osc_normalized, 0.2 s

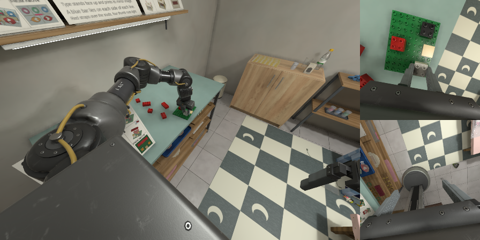R 349 -155 352, 0 0 -100, 0 -100 0, 110. L 620 435 44, 20 4 -98, 20 -98 0, 30. Base. Head 40 47. Camera 111 75 639, 52 43 -74, 64 -77 1

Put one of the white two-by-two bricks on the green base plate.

[0.000, 0.000, 0.000, 0.000, 0.000, 0.000, -1.00, -0.008, 0.010, -0.038, 0.000, 0.000, 0.000, 1.00, 0.000, 0.000, 0.000, 0.000, 0.000]
